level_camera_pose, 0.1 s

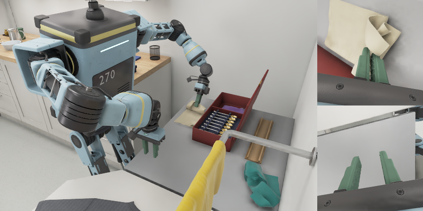R -47 649 738, 1 100 -1, -86 1 51, 34. L 204 705 1202, -28 84 -46, 43 54 72, 4. Base. Camera 750, -1 50 86, 100 2 0
R488662435501600499414501551034 L551676551472584454543554572004 B500500500

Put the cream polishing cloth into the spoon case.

L551679551471583453543556571006
